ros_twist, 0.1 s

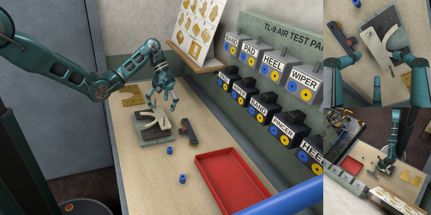R 482 287 138, 0 -1 -100, -77 63 0, 85, tips 0 -51 152, 44 25 152, -44 25 152. Base. Camera 519 -482 655, -5 82 -57, 100 7 1

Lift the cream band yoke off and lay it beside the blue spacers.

twist: {linear: {x: -0.003, y: -0.005, z: -0.135}, angular: {x: 0.00, y: 0.00, z: 0.00}}
gripper: {position: 0.085}
thumb: {thumb_x: 0.000, thumb_y: 0.000, thumb_z: 0.000}
index: {index_x: 0.000, index_y: 0.000, index_z: 0.000}
middle: {middle_x: 0.000, middle_y: 0.000, middle_z: 0.000}
cmd_vel: {linear: {x: 0.000, y: 0.000}, angular: {z: 0.00}}
